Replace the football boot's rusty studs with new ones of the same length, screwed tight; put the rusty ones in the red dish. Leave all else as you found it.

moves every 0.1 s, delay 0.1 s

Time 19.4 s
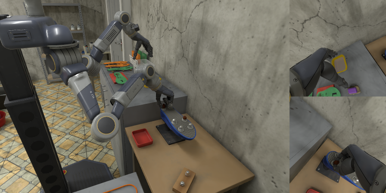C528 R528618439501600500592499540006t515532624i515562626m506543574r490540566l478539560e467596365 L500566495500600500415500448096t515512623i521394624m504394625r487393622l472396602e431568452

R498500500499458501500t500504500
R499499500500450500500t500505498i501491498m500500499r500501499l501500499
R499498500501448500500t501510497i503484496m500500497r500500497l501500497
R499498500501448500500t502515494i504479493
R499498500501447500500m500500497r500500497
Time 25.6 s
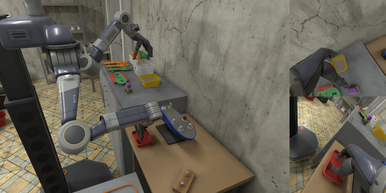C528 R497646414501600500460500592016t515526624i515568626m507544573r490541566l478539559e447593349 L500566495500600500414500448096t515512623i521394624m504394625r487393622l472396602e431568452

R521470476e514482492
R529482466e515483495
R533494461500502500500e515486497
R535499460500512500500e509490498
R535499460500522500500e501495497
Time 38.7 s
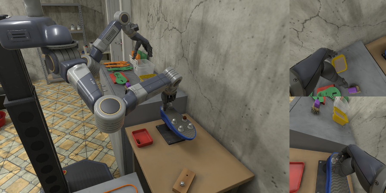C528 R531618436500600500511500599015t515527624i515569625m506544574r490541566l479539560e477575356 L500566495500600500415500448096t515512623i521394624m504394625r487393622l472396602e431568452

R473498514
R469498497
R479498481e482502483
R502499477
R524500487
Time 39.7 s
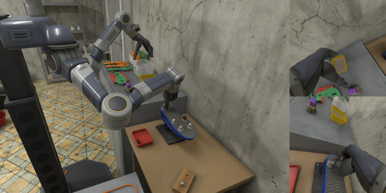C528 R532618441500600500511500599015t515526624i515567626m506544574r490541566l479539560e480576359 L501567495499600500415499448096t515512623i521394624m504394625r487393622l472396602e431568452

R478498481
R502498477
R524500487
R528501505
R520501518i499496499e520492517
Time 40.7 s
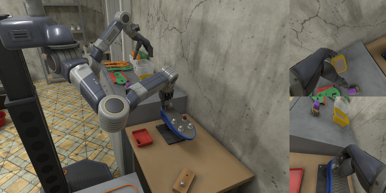C528 R525618441500600500511500599017t513523625i515567625m506544574r490541566l479539560e476576356 L500566495500600500414500448096t515512623i521394624m504394625r487393622l472396602e431568452

R524500487e508494504
R527500504
R520500518
R495500523
R473498514
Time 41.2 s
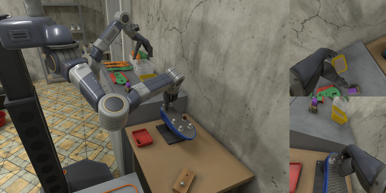C528 R533618439500600500511500599015t515526624i515568626m506544574r490541566l479539560e479575358 L500567495500600500415500448096t515512623i521394624m504394625r487393622l472396602e431568452

R470498497e486503486
R479499481
R502499477
R524500487
R527500505
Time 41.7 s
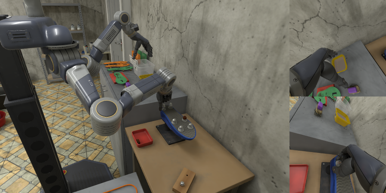C528 R525618435501600500511500599015t515526624i515568625m506544574r490541566l479539560e474577353 L499566495500600500414500448096t515512623i521394624m504394625r487393622l472396602e431568452

R520500519
R495499523e510496509
R473498514
R470498496
R478499481
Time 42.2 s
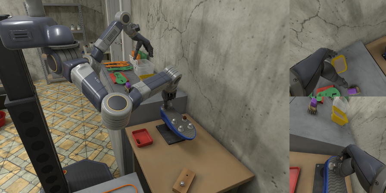C528 R529618442501600499511501599019t509522624i515568625m506544574r490541566l479539560e479575357 L501567495499600500414499448096t515512623i521394624m504394625r487393622l472396602e431568452

R502499477
R524500487
R527500505e518492514
R520500519
R495500523
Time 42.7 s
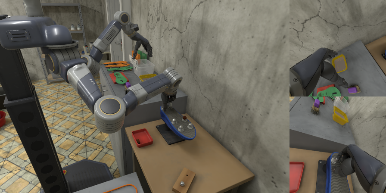C528 R531618436500600500511500599016t515526624i515570626m506544574r490541566l479539560e477575356 L500566495500600500415500448096t515512623i521394624m504394625r487393622l472396602e431568452

R473498514
R470498496
R478498481e482503483
R502499477e491498490
R524500486e507495504
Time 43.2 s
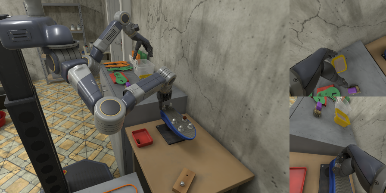C528 R524618438501600500511500599016t515526624i515568625m506544574r490541566l479539560e474576354 L500566495500600500414500448096t515512623i521394624m504394625r487393622l472396602e431568452

R527500505
R520500519
R495500523
R473498514
R470498496e486503486
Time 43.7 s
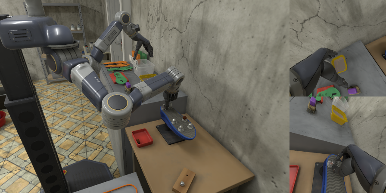C528 R532618441500600500511500599015t515526624i515568625m506544574r490541566l479539560e480575359 L501567495499600500415499448096t515512623i521394624m504394625r487393622l472396602e431568452

R479498481
R502499478
R524500487
R527500504
R520500519
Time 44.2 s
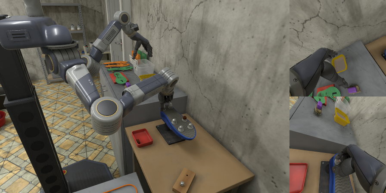C528 R527618436500600501510499599017t515526624i516571626m506544574r490541566l479539560e475576354 L499566495500600500414500448096t515512623i521394624m504394625r487393622l472396602e431568452

R495500524e510497510
R473498514e496499495
R475498500
R492499491
R506500489t504506500
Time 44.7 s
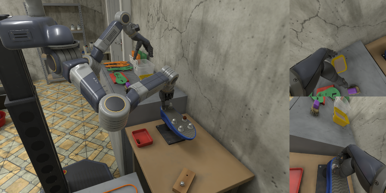C528 R526618441500600500511500599019t512522625i515568625m506544574r490541566l479539560e478575356 L500566495500600500414500448096t515512623i521394624m504394625r487393622l472396602e431568452

Rt501502500
R501500499
Rt499499500
hold
R498498500
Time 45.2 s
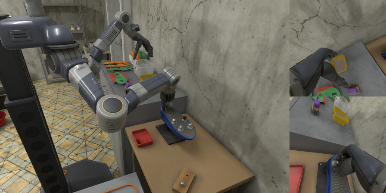C528 R528619439500600500511500599014t516527624i515568625m506544574r490541566l479539560e477575356 L500567495500600500415500448096t515512623i521394624m504394625r487393622l472396602e431568452

hold
hold
R499499500
hold
hold
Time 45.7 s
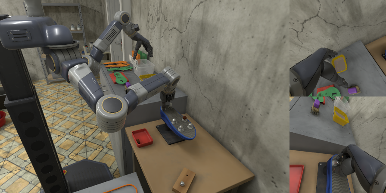C528 R528618438500600500511500599015t515526625i515568625m506544574r490541566l479539560e477575356 L500566495500600500414500448096t515512623i521394624m504394625r487393622l472396602e431568452

R497499501
R490499502
R483499501
R486499494
R496499488
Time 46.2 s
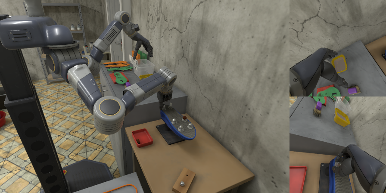C528 R524618439500600500511500599015t515526625i515568625m506544574r490541566l479539560e475576354 L500566495500600500414500448096t515512623i521394624m504394625r487393622l472396602e431568452

R513499489
R527499496e515492510
R525499512
R512500523499501500500
R486500521
